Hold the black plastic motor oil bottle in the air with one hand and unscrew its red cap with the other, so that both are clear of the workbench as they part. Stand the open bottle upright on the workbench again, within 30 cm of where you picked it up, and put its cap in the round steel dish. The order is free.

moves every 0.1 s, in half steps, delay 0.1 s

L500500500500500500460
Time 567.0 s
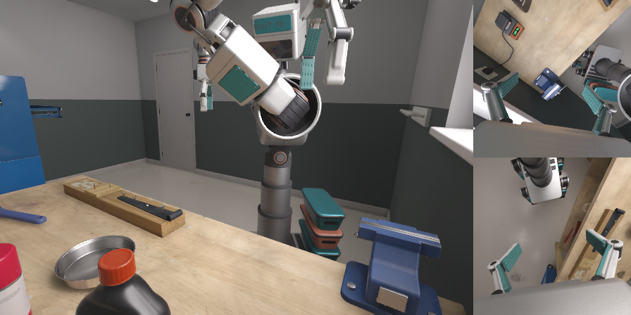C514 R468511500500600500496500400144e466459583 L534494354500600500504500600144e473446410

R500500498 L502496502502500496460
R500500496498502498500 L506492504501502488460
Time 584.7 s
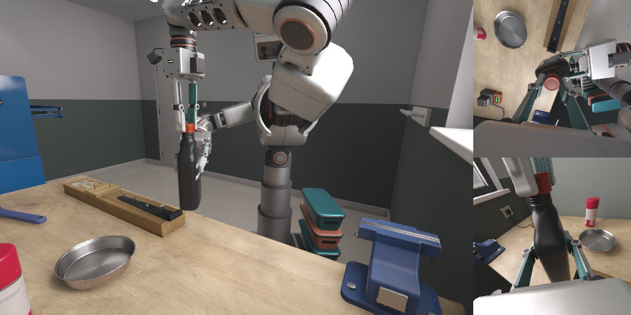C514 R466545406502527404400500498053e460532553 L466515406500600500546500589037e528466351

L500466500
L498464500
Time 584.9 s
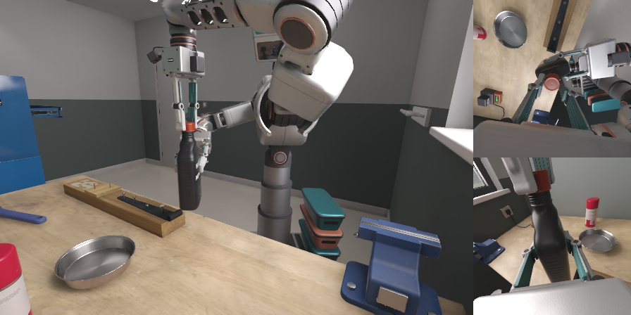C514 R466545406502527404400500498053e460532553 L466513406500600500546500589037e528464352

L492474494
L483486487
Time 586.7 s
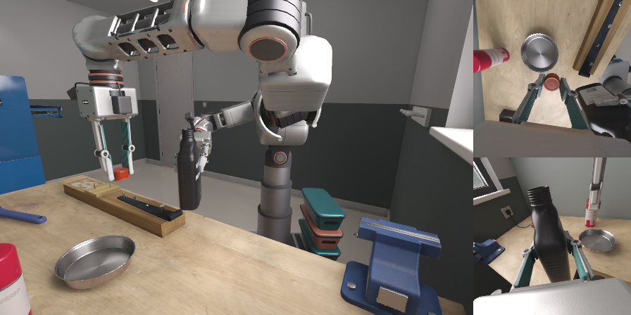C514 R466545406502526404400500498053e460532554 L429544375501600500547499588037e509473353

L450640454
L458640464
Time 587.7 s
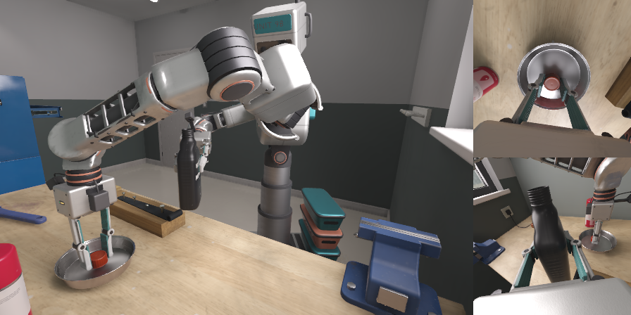C514 R466545406502526404400500498053e460532554 L420587366500600500547500588037e495486354

L500502500500500500500
hold
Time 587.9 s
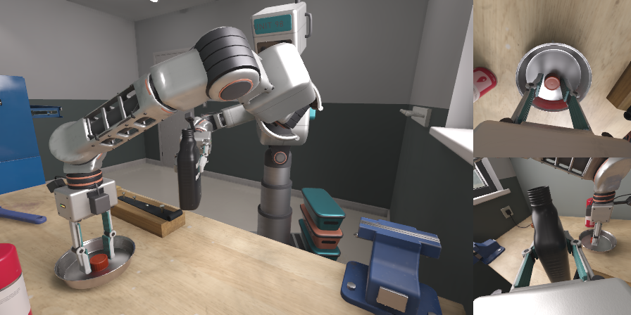C514 R466545406502526404400500498053e460532554 L419588366500600500547500588049e495486355

hold
hold
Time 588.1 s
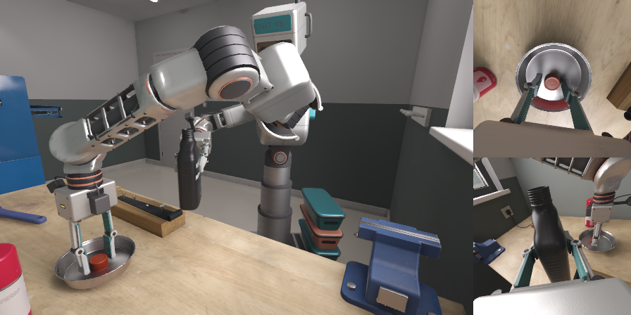C514 R466545406502526404400500498053e460532554 L420589366500600500547500588049e494486355

L500492502
L500482502
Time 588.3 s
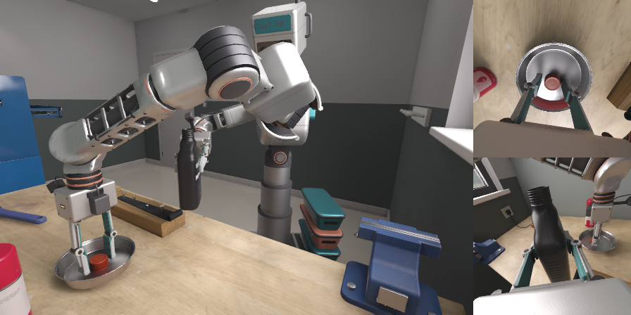C514 R466545406502526404400500498053e460532554 L419589366500600500547500588049e494486355

L502458502
L502430502
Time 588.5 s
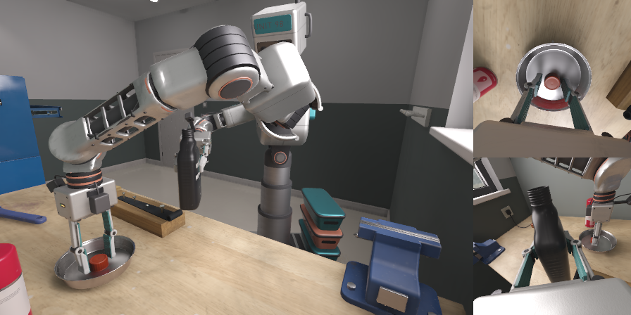C514 R466545406502526404400500498053e460532554 L419588366500600500547500588049e495485355

L510396510
L521372519500502500517
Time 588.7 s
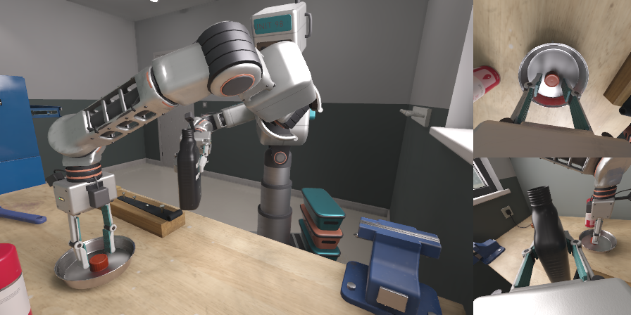C514 R466545406502526404400500498053e460532554 L420583366500600500547500588049e496483355

L540356534500504500500e560450489
L556350548500506498500e568452489
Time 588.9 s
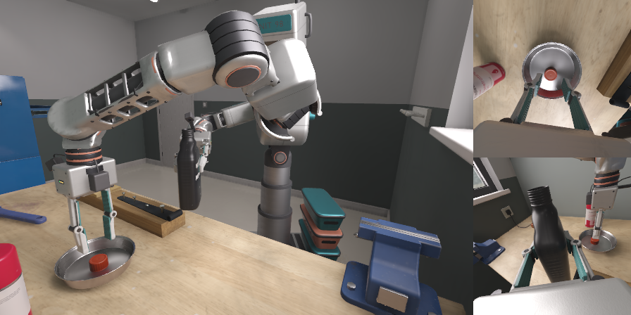C514 R466545406502526404400500498053e460532554 L421570368499600500547500588056e502477353

L569348561500506498500e570454491
L577348567500506498500e568452495
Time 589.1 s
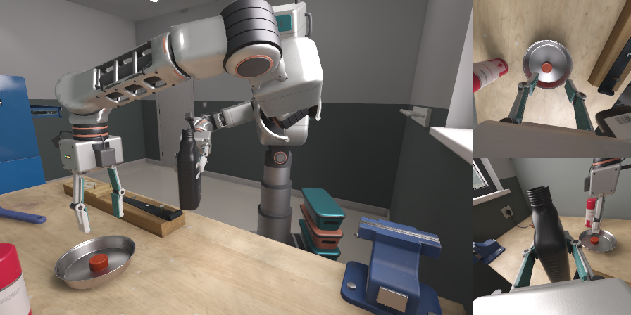C514 R466545406502526404400500498053e460532554 L425561371499600500548500588066e506475353

L581346570500506498500e564448501
L583346570500506496500e560442509
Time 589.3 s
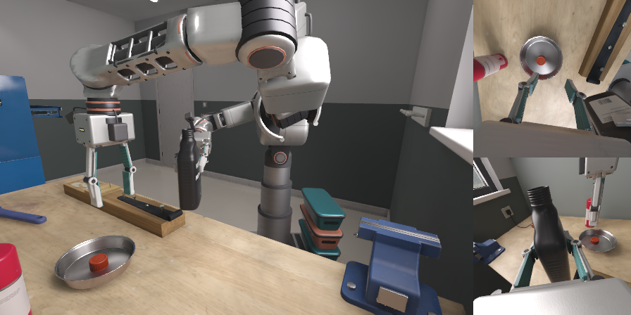C514 R466545406502526404400500498053e460532554 L431549376499600500550500587066e512472352

L583348570500506496500e555440516
L583352570500506496500
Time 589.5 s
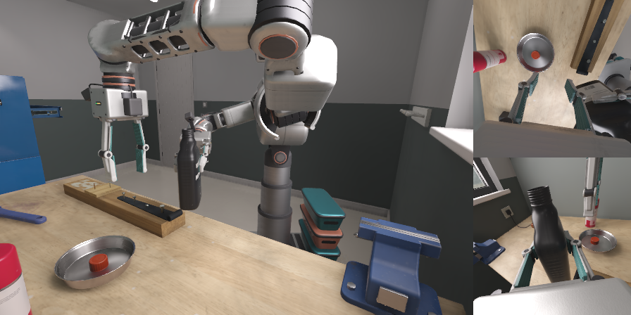C514 R466545406502526404400500498053e460532554 L439533383499600500552501586066e520465353

L583366570500506498500
L583386572500506498500
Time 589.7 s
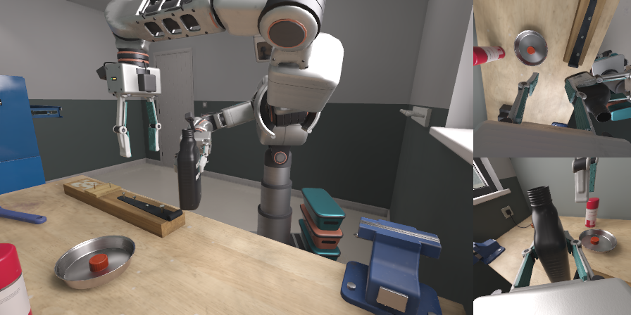C514 R466545406502526404400500498053e460532554 L445521388499600500553501585066e524461354

L583420572500506498500
L581450570500506496500
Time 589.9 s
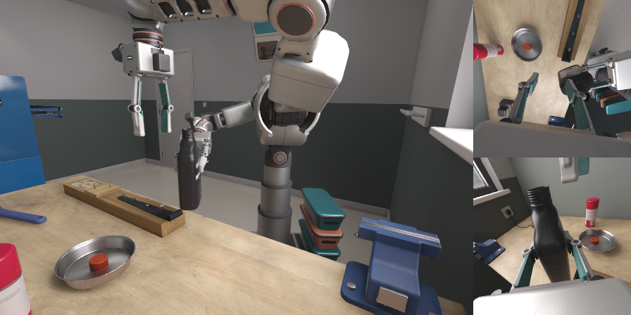C514 R466545406502526404400500498053e460532554 L451514393499600500554501584066e526459355

L573476563500506496500
L560490553502506498500
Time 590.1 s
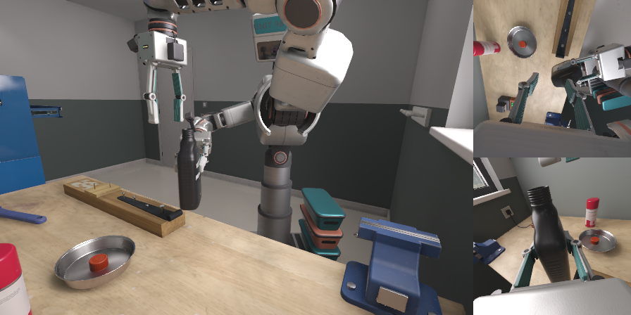C514 R466545407502526404400500498053e460532554 L459508400499600499556501583066e531456356

L544496538
L527498523
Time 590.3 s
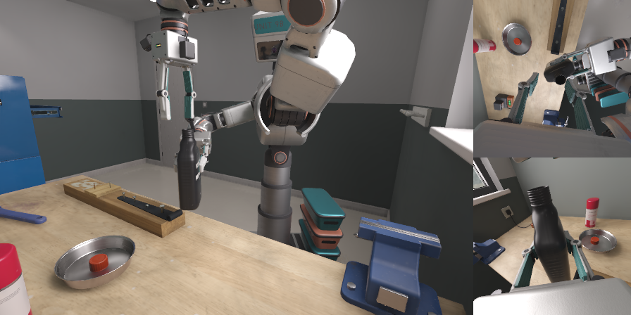C514 R466545407502526404400500498053e460532554 L464507404499600500557501582066e532456356

L513500511500502498500
hold
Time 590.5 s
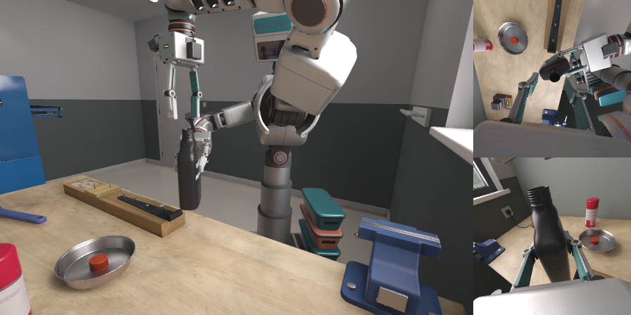C514 R466545406502526404400500498053e460532554 L466507406499600500558500582066e532457356

L502500502
hold
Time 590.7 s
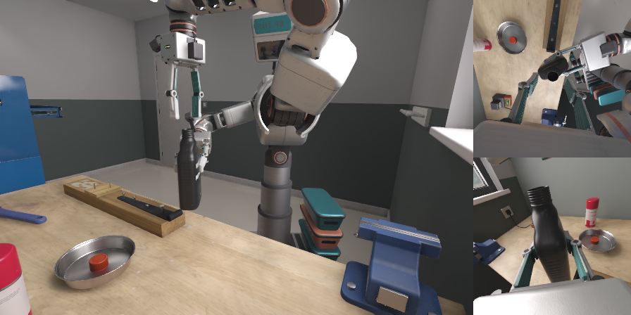C514 R466545407502526404400500498053e460532554 L466507406500600500558500581066e532456356

hold
hold
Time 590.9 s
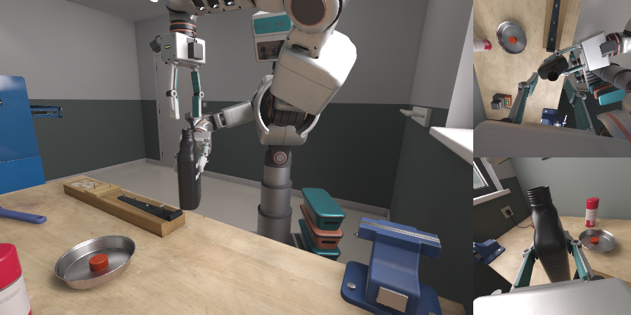C514 R466545406502526404400500498053e460532554 L466507406500600500558500581066e532456356

L500514502e494516490
L500530502
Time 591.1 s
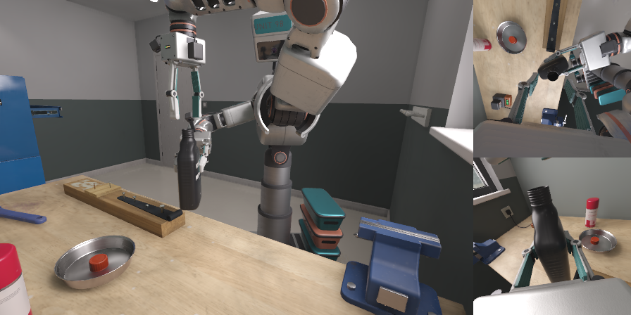C514 R466545406502526404400500498053e460532554 L466507406500600500558500581066e532457356

L500552500
L500562500
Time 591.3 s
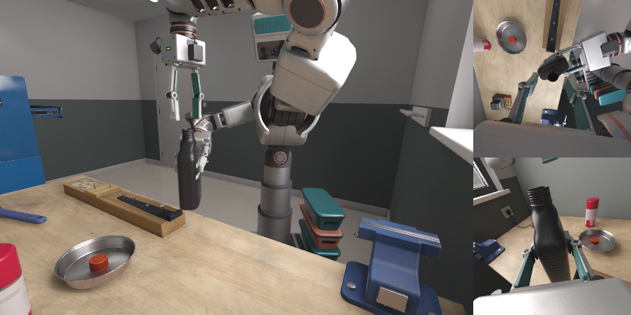C514 R466545407502526404400500498053e460532554 L466509406500600500558500581066e531458355

L500556500
L502540502
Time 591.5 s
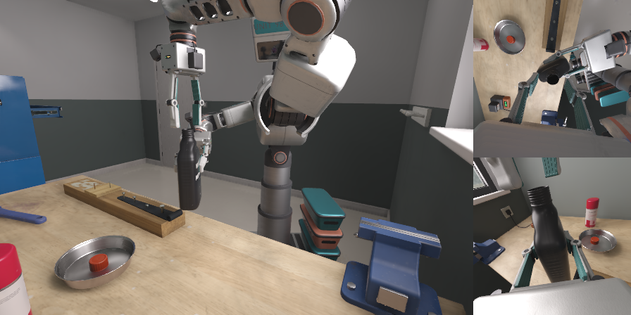C514 R466545406502526404400500498053e460532554 L466515406500600500558500581066e530462353

hold
hold
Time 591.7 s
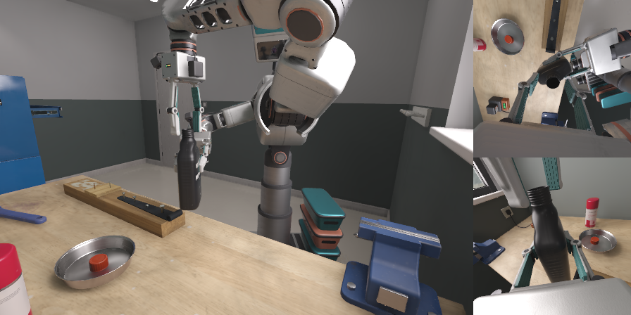C514 R466545406502526404400500498053e460532554 L466519406500600500558500581066e530463352

hold
L500500500500500500460
